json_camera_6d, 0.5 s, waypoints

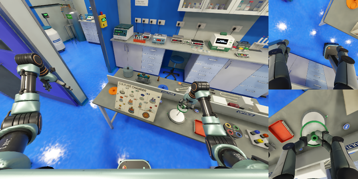R 402 140 724, 0 66 75, -70 -53 47, 8, tips 0 -13 145, 12 13 146, -12 13 146. L -533 -6 639, -3 60 80, 100 2 2, 126, tips 0 75 145, 12 -74 147, -12 -74 147. Base. Head 0 48. Camera 808, 0 -67 -75
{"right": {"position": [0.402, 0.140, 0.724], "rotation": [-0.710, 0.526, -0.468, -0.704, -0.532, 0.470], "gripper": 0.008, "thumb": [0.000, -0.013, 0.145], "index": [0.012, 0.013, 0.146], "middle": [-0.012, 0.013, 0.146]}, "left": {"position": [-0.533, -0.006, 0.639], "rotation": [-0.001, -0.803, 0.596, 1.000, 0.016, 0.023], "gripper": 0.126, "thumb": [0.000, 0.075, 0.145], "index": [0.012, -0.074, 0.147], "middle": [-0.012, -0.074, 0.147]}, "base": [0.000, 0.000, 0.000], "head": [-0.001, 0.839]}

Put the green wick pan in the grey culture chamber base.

{"right": {"position": [0.402, 0.145, 0.730], "rotation": [-0.710, 0.526, -0.468, -0.704, -0.532, 0.470], "gripper": 0.000, "thumb": [0.000, -0.006, 0.142], "index": [0.012, 0.007, 0.144], "middle": [-0.012, 0.007, 0.144]}, "left": {"position": [-0.533, -0.006, 0.639], "rotation": [-0.001, -0.803, 0.596, 1.000, 0.017, 0.024], "gripper": 0.126, "thumb": [0.000, 0.075, 0.145], "index": [0.012, -0.074, 0.147], "middle": [-0.012, -0.074, 0.147]}, "base": [0.000, 0.000, 0.000], "head": [0.002, 0.839]}
